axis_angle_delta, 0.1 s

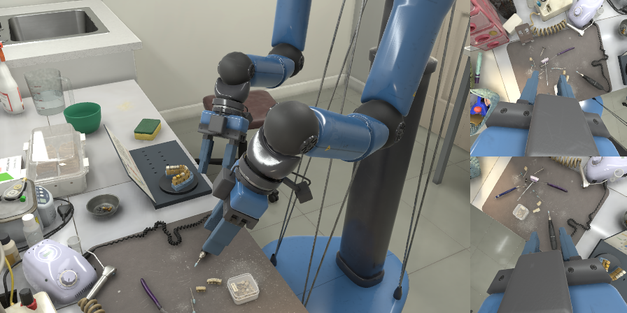R 487 99 193, 43 37 -82, 65 -76 0, 42. L 591 329 239, 45 -22 -87, -44 -90 0, 40. Base. Camera 795 811 716, -38 -76 -53, -89 45 -1

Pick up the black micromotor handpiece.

right position: 0.0 0.0 -1.9
left position: 0.0 0.0 -2.0
base: 0.0 0.0 0.0
